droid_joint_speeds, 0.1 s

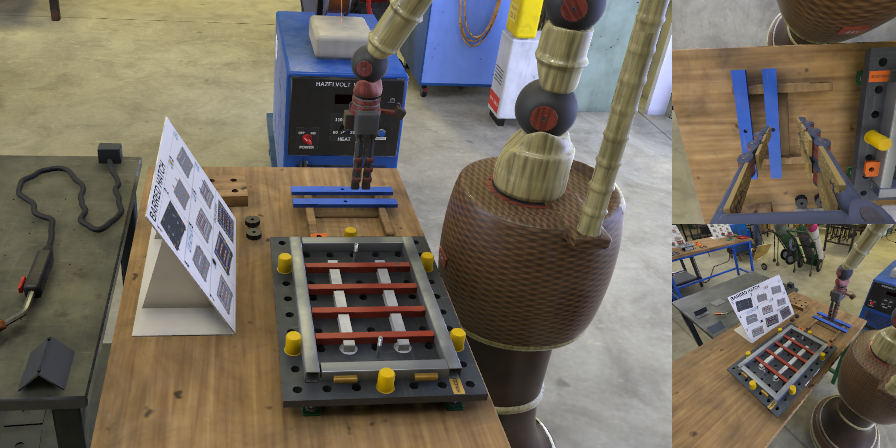R joints 25 -2 40 115 2 28 -27, 385 -163 112, 0 2 -100, 0 100 2, 43. Torso joints 290. Base. Camera 695 1383 933, -14 -84 -52, -99 12 7

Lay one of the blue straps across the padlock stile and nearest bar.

[0.38, 0.32, -0.04, -0.37, 0.03, 0.07, -0.39, 0.68, 0.000, 0.000, 0.000, 0.00]
